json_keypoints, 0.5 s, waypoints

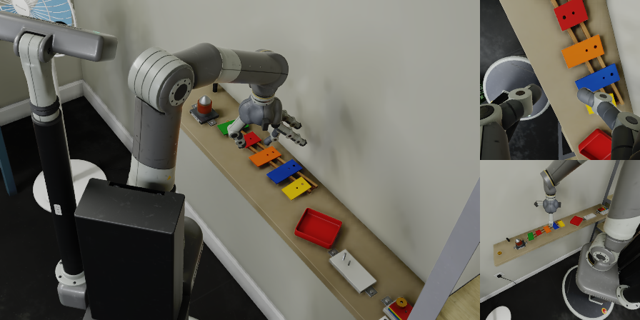R 422 -190 1018, 12 2 -99, 35 -94 2, 49, tips 0 -38 176, 30 125 157, 0 34 177, -30 125 157. Base. Camera -862 -267 2268, 69 6 -72, 17 -98 8
{"arm": {"points": [408.0, -193.2, 1136.9, 410.0, -158.0, 1017.1, 434.2, -222.7, 1018.4], "thumb": [0.0, -37.9, 175.7], "index": [30.3, 124.9, 156.8], "middle": [0.0, 34.5, 177.4], "ring": [-30.3, 124.9, 156.9]}, "base": [0.0, 0.0, 0.000]}

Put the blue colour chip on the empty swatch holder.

{"arm": {"points": [401.4, -230.9, 1110.4, 427.4, -204.7, 990.7, 406.6, -273.5, 992.7], "thumb": [0.0, -38.4, 176.0], "index": [30.3, 124.6, 157.3], "middle": [0.0, 36.6, 177.7], "ring": [-30.3, 124.6, 157.3]}, "base": [0.2, 0.0, 0.000]}
